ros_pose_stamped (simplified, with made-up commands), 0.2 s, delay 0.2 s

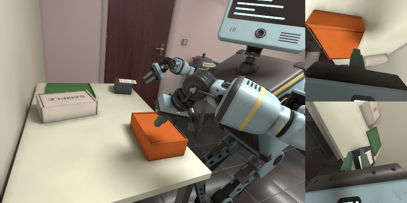R 431 -469 935, 81 18 -55, 58 -14 80, 24. L 605 96 958, 20 -50 -84, 97 -1 23, 0. Base. Camera 872 559 1253, -41 -83 -38, -91 38 16
right_pose: {position: {x: 0.4314, y: -0.4693, z: 0.9351}, orientation: {x: 0.638, y: 0.608, z: 0.406, w: 0.243}}
right_gripper: {position: 0.0240}
left_pose: {position: {x: 0.6050, y: 0.0963, z: 0.9578}, orientation: {x: 0.702, y: 0.655, z: -0.102, w: 0.260}}
left_gripper: {position: 0.0000}
base: {forward: 0.0000, left: 0.0000, turn_left: 0.000}

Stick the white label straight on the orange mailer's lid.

right_pose: {position: {x: 0.4328, y: -0.5303, z: 0.9203}, orientation: {x: 0.619, y: 0.602, z: 0.400, w: 0.307}}
left_pose: {position: {x: 0.6052, y: 0.0963, z: 0.9575}, orientation: {x: 0.702, y: 0.655, z: -0.102, w: 0.259}}
